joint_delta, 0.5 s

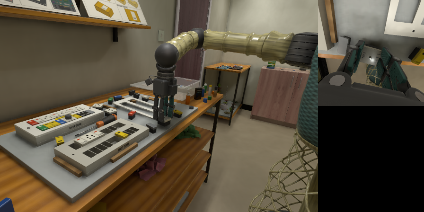R joints 97 62 76 120 90 82 115, 630 -287 848, 0 0 -100, -85 -53 0, 41. Torso joints 571. Base. Camera 841 389 1138, -26 -91 -34, -97 25 5

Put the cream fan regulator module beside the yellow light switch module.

R518493499496514509090491 B500500500
